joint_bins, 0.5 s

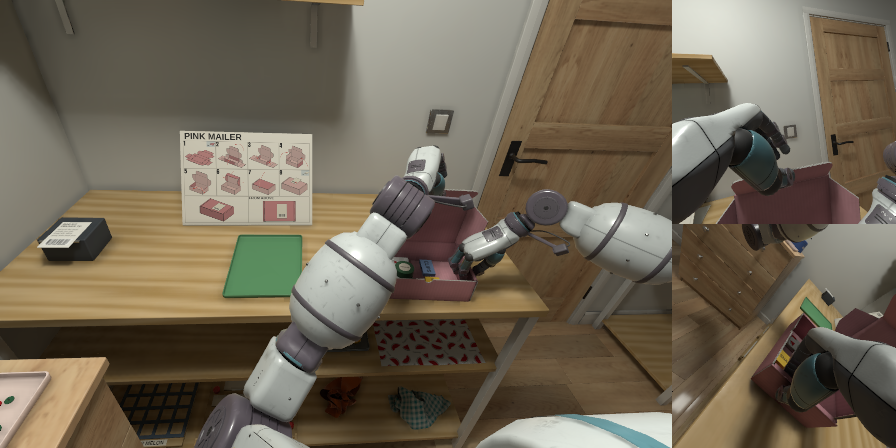R joints 83 43 -65 97 90 -63 -52, 724 -92 55, 17 1 -98, -5 100 1, 3, tips 20 45 153, 25 69 155, 6 68 153. L joints 57 29 -26 123 23 -53 49, 758 35 308, 53 -57 -62, -76 0 -65, 26, tips 21 -35 153, 30 -82 155, 6 -82 154. Torso joints 469. Base. Camera 89 338 649, 82 -9 -56, -7 -100 6

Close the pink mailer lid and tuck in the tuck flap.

128 128 128 129 128 128 129 0 128 128 128 128 128 128 128 128 128 127 130 127 125 131 136 124 57 128 128 128 128 128 128 128 128 128 128 128 128 128
